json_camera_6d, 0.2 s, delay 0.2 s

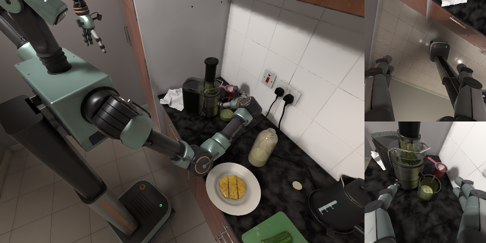R 267 -123 950, -7 -28 96, 91 -40 -5, 118, tips 0 -68 145, 12 67 147, -12 67 147. L -444 -389 899, 4 68 73, 75 46 -47, 126, tips 0 75 145, 12 -74 147, -12 -74 147. Camera 1770, -4 -68 -73
{"right": {"position": [0.267, -0.123, 0.950], "rotation": [-0.397, -0.873, -0.281, 0.915, -0.401, -0.046], "gripper": 0.118, "thumb": [0.000, -0.068, 0.145], "index": [0.012, 0.067, 0.147], "middle": [-0.012, 0.067, 0.147]}, "left": {"position": [-0.444, -0.389, 0.899], "rotation": [0.662, -0.564, 0.494, 0.749, 0.463, -0.474], "gripper": 0.126, "thumb": [0.000, 0.075, 0.145], "index": [0.012, -0.074, 0.147], "middle": [-0.012, -0.074, 0.147]}}

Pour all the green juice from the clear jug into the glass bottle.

{"right": {"position": [0.303, -0.170, 0.954], "rotation": [-0.185, -0.912, -0.366, 0.983, -0.167, -0.080], "gripper": 0.118, "thumb": [0.000, -0.068, 0.145], "index": [0.012, 0.067, 0.147], "middle": [-0.012, 0.067, 0.147]}, "left": {"position": [-0.445, -0.389, 0.899], "rotation": [0.662, -0.565, 0.493, 0.749, 0.463, -0.475], "gripper": 0.126, "thumb": [0.000, 0.075, 0.145], "index": [0.012, -0.074, 0.147], "middle": [-0.012, -0.074, 0.147]}}
